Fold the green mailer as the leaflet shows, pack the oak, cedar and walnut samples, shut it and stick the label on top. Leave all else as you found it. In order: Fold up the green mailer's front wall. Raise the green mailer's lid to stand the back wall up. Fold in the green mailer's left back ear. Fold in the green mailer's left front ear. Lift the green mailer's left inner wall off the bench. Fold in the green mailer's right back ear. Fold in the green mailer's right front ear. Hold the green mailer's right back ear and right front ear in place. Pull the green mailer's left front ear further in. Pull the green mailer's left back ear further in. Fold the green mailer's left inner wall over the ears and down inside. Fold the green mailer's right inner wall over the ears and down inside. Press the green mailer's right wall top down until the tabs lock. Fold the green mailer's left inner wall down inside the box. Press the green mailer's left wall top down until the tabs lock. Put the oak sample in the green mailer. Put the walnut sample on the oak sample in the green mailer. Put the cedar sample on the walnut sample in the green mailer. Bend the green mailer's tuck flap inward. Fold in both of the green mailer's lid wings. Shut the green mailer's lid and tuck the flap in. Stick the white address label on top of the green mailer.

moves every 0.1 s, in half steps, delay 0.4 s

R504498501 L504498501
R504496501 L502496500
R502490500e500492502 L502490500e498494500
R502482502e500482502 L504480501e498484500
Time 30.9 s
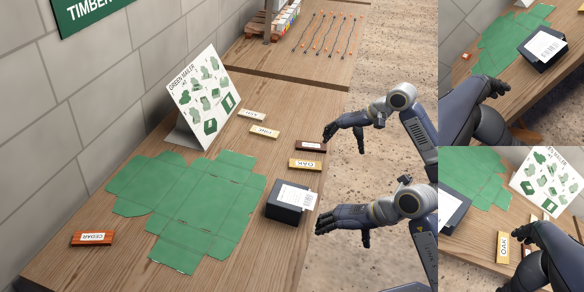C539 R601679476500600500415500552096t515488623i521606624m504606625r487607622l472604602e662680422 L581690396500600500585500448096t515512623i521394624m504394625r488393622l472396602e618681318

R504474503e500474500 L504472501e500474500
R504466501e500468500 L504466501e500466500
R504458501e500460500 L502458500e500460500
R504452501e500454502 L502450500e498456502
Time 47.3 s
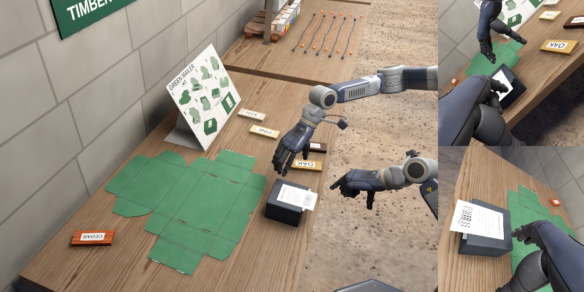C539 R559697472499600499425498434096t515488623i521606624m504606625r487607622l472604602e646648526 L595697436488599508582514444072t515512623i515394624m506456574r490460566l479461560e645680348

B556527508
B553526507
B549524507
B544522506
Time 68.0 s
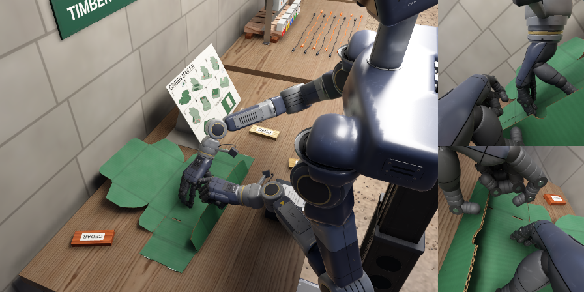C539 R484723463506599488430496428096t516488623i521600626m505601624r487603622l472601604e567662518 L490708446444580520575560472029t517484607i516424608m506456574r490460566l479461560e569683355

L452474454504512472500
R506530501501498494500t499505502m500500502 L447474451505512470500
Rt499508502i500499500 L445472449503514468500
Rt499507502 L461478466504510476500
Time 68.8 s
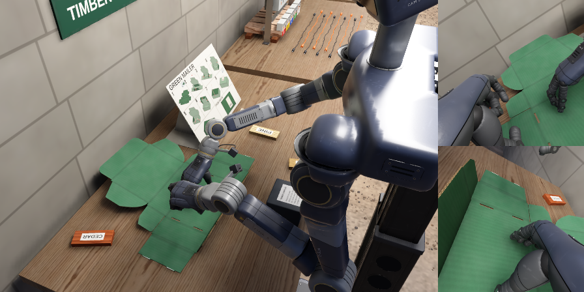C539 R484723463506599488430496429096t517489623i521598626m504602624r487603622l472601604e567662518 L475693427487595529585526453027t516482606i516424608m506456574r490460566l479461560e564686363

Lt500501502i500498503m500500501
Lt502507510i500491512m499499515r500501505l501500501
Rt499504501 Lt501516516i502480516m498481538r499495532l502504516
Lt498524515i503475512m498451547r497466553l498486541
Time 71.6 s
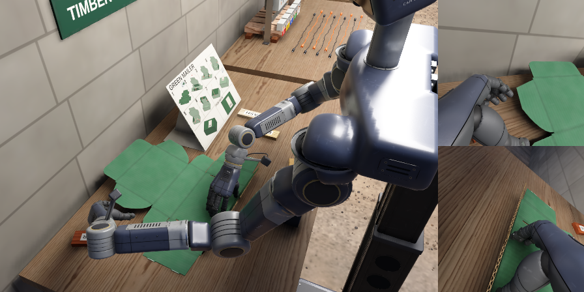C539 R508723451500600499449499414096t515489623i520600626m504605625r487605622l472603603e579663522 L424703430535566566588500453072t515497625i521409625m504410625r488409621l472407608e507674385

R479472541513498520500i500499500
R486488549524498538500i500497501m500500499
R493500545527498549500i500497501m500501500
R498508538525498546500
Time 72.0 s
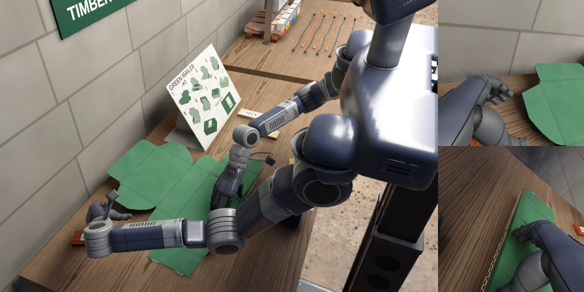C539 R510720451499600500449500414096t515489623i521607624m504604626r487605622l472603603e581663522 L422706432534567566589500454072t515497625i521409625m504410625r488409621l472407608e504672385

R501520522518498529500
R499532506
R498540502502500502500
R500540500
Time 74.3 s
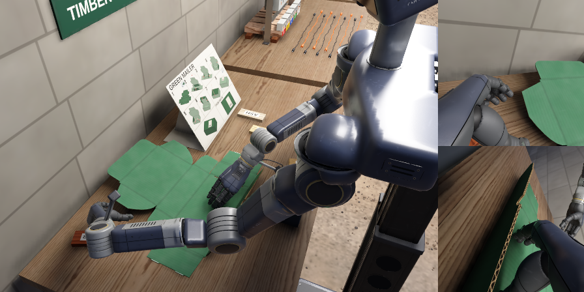C539 R505724462461590519451497413096t510487622i516604624m504603625r487605622l472603603e597665522 L422707433534567566589500454072t515497625i521409625m504410625r488409621l472407608e503671386

Rt504507502i505497501m501499500 L522468516522498475500
L529454507532496464500
Rt505508503 L541454510534490461500
Rt505507503 L560460519530486464500i501500500
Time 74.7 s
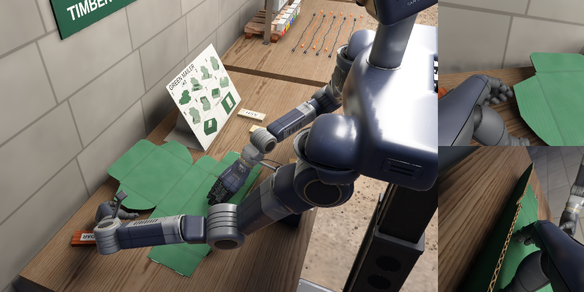C539 R505724462461590519451497413096t511487622i516604624m503603625r487605622l472603603e597665522 L425716443535566566588500453072t515497625i521409625m504410625r488409621l472407608e504671388

Rt505506502i505498501m500501500 L571458523523486471500
L581458514515490482500
Rt505504502 L584458495504496499500
L583464474500500514500i500501500
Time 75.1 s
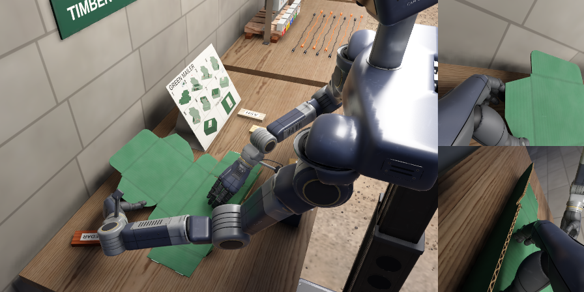C539 R505724462461590519451497413096t510487622i516605624m504603625r487605622l472603603e597665522 L432707446544542579589489456072t515497625i521409625m504410625r488409621l472407608e508673390

Rt505503502 L585472462500502526500
Ri505498501 L587484459503502533500
L588498457505502535500
Rt505503502 L584512456503500535500
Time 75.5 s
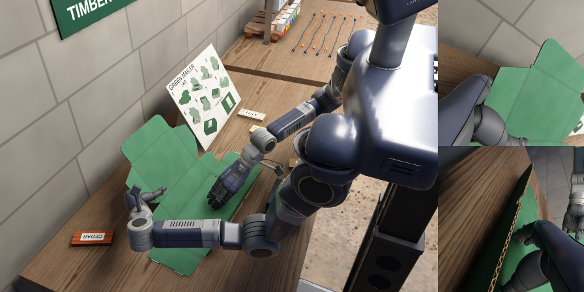C539 R505724462461590518451496413096t511488622i516605624m504604625r487605622l472603603e597665522 L449697449542528586591482462073t515497625i521409625m504410625r488409621l472407608e528683388

L579522458501500533500
L573528463500500528500
L564534467500498524500i500501500m500501500
Ri505499501 L548530479499500518500
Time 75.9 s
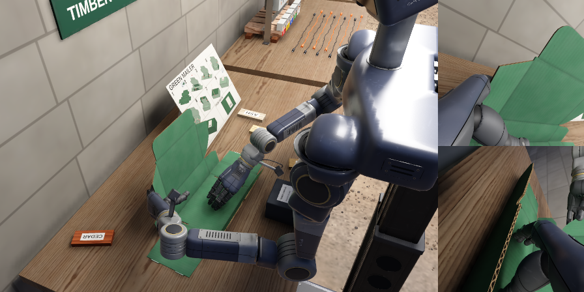C539 R505724462461590519451497413096t510487622i516605624m504604625r487605622l472603603e597665522 L467694440535536586592503461073t515497625i521409625m504410625r488409621l472407608e549688376

L524518491
Lm499502500r500503500
Rt505504502 Lm499503500r500504501
Ri505498501 Lr500505501
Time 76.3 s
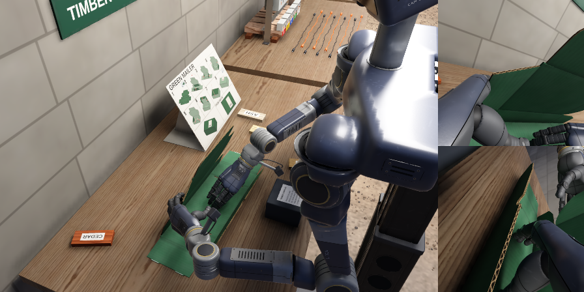C539 R505724462461590519451497413096t510487622i516605624m504604625r487605622l472603603e597665522 L483699431525542587590523463074t515497625i521409625m504407625r488407621l472407608e568685362

Rt505505502 Lm500504501
Lr500506500
Rt505504502 Lr500506500l501501500
Lm500503500r500506500
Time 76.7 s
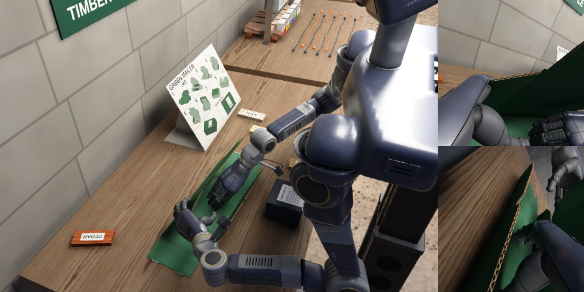C539 R505724462461590519451497413096t510487622i516605624m504604625r487605622l472603603e597665522 L486701430524542587589526463073t515497625i521410625m504408625r488406621l472407608e571683360

Lr500506500
L484494514497500493500m500502499
Ri505499501 L450474533499502482500r500506500l500499500
L420464548498504471500l500501501
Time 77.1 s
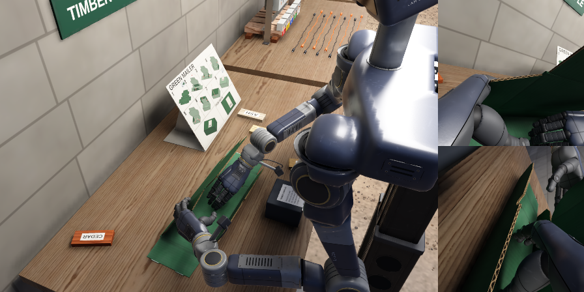C539 R505724462461590519451497413096t510487622i516605624m504604625r487605622l472603603e597665522 L486701429524542587589526463072t515497625i521410625m504409626r488407622l472407608e571683360

L402472556496502463500m500498500
Rt505504502i505498501 L396486555496500461500r500497500l500501500
Rt505508503i505496502m500499500 L397500551496498463500r500496500
Rt505509503 L401508535497498467500r500496500
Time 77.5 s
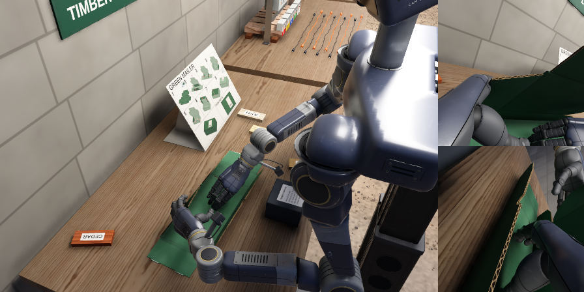C539 R505724462460590519451497413096t510488622i516605624m504604625r487605622l472603603e597665522 L482698432527540587590521462071t515497625i521410625m504411625r487411622l473407608e566685363

Rt505508503 L407512510497498477500
Rt505507502 L417508477498498488500
Rt505505502i505497501 L429496447499498494500
Rt505505502m501500500 L439484424
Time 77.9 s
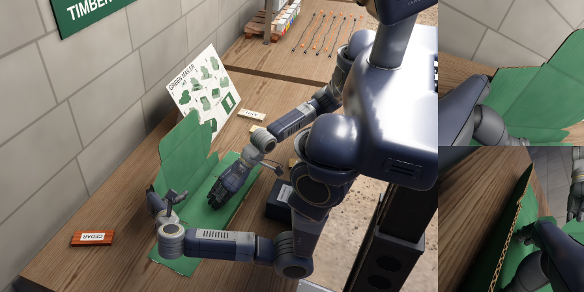C539 R505724462461590519451497413096t510488622i516605624m504604625r487605622l472603603e597665522 L464694442538534586592498461072t515497625i521410625m504410625r487412622l473408608e542687381

Rt505507502 L445478411
Rt505508503i505497501 L459480425
L479490462
Rt505507503i505498501 L495498491
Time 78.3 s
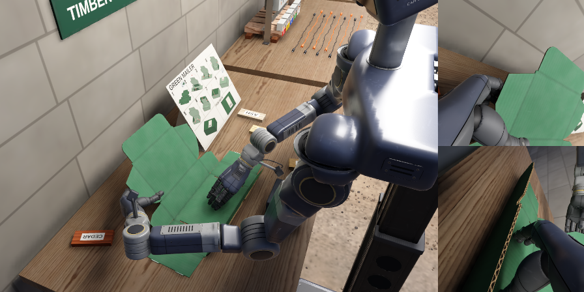C539 R505724462461590520451498413096t510487622i516605624m503603625r487605622l472603603e597665521 L444695440542528586591483461072t515497625i521410625m504410625r487409622l473407608e523682388

Rt505508503
hold
Rt505506502
Rt505505502i505499501
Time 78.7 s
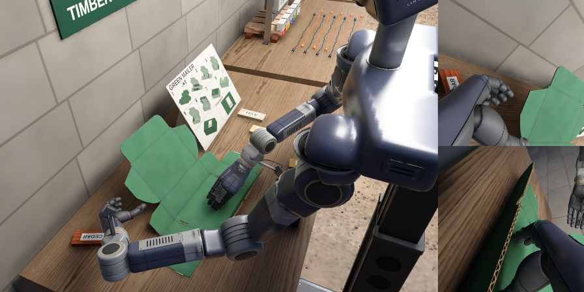C539 R505724462461590519451497413096t510486622i516603624m504603625r487605622l472603603e597665522 L435691425542528586591483462072t515497625i521410625m504410625r487409622l473407608e513678385

Rm500501500 L500502502
Rt505508503i505498501 L499502504
Rt505506502
Ri505498501
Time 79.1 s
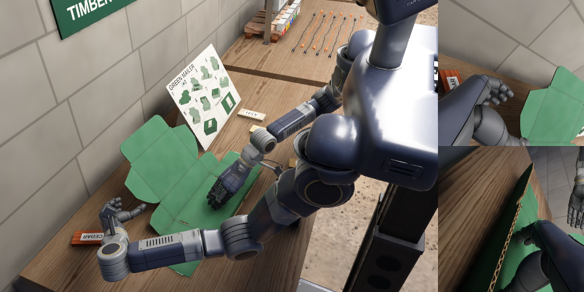C539 R505724462461590519451497413096t510486622i516604624m504603625r487605622l472603603e597665522 L436691425542529586591483462072t515497625i521410625m504410625r487409622l473407608e513678385

Rt505508503i505496502m500499500
Rt505507503 Li500499500
Lt513493501i500492499m500497500
Lt542470495i502476494m500486500r499491500l499498500
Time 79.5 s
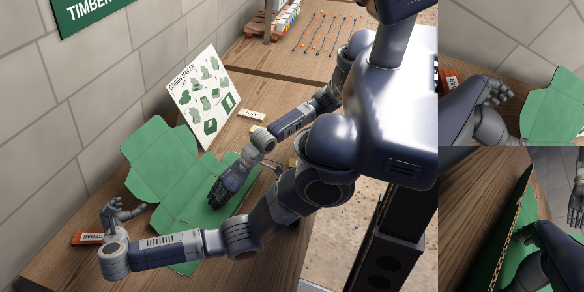C539 R505724462461590519451497413096t510487622i516605624m504604625r487605622l472603603e597665522 L436691425542529586591483462072t515497625i521410625m504410625r487409622l473407608e513678385

Lt555444479i504460483m500465497r498473495l495490496
Lt540426461i504461477m500448483r497463488l492481489
Lt499425453i503473480m501458481r496460479l490477483
Lt483451467i502487488m501475482r497474482l492479481
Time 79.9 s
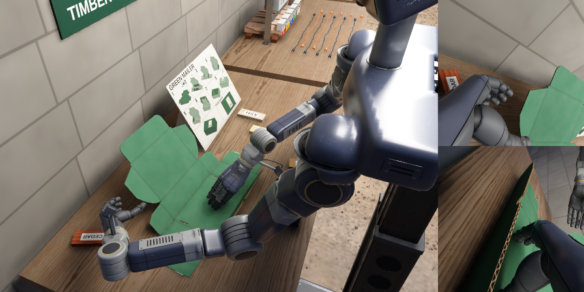C539 R505724462461590519451497413096t510487622i516605624m503603625r487605622l472603603e597665522 L436691425542529586591483462072t523493625i521405625m504408625r487409622l473407608e513678385

Lt484478485r498488490
Lt492497500i501502502m500503502l497491490
Lt496506509i502509508m500547522r501522515l499501500
Lt491514516i502521517m500596505r505575516l505540520
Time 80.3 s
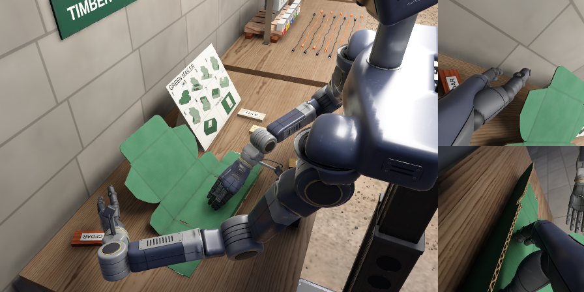C539 R505724462461590519451497413096t510487622i516605624m503603625r487605622l472603603e597665522 L436691425542529586591483462037t570409582i526361601m504354610r484364606l464387596e513678385

Lt483519516i502525518m501599458r507601478l515578505
Lt480517511i501519512m501560439r506576444l517578468
Lt484509504i500510505l505545451
Lt492502498i500506502l505510467
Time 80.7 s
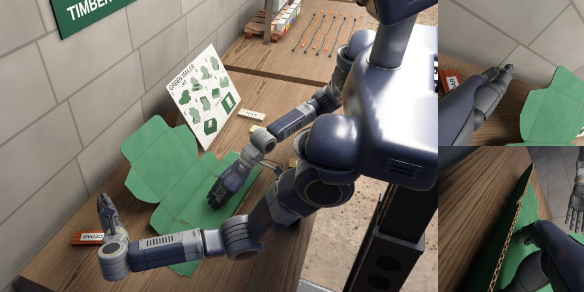C539 R505724462461590519451497413096t510487622i516605624m503603625r487605622l472603603e597665522 L436691425541529586591483462015t555401581i528364605m504378623r483371611l460379588e513678385

Lt498503500m500500495r500500493l504499491
Rt505508503 L498502500500502502500t500503502r500499496l501499496
Rt505509503 L497508495497514520500t500503502
L495514491494526542500t500502501l500500498
